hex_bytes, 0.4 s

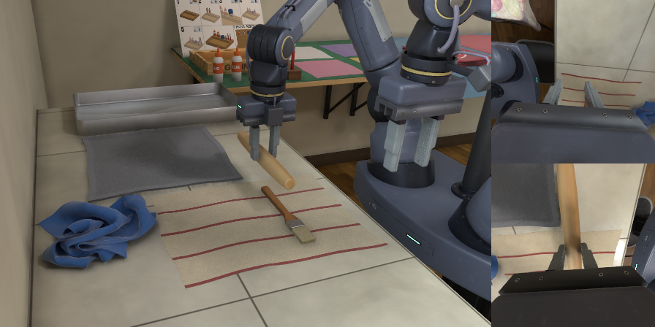R 52 404 872, 0 100 1, 93 0 38, 30. L 243 282 602, 0 100 0, -93 0 -37, 45. Base. Camera 480, 2 44 90, 100 -3 0

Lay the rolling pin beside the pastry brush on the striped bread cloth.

4936BA7FE7F7808830C9180480280180080080097B800800800
